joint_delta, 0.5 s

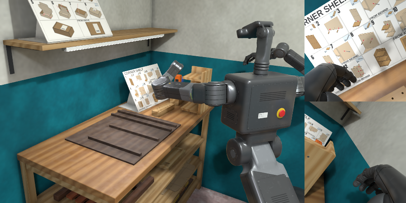R joints 59 80 -19 129 77 -68 32, 434 -300 352, 41 12 -91, 87 24 42, 70, tips 15 4 124, 21 89 125, 4 89 125, -12 90 122, -28 92 108. L joints 82 26 -68 72 40 -85 80, 671 185 154, 10 -14 -99, -81 -59 0, 82, tips 15 2 124, 21 -96 125, 4 -96 125, -12 -95 121, -27 -96 106. Torso joints 263. Base. Camera -907 868 689, 88 -33 -34, -34 -94 3

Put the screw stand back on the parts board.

R500499500500499500500501t500500500i500500500m500500500r500500500l500500500 L465500494497478531512499t500500500i500499500m500500500r499500501 B500500500
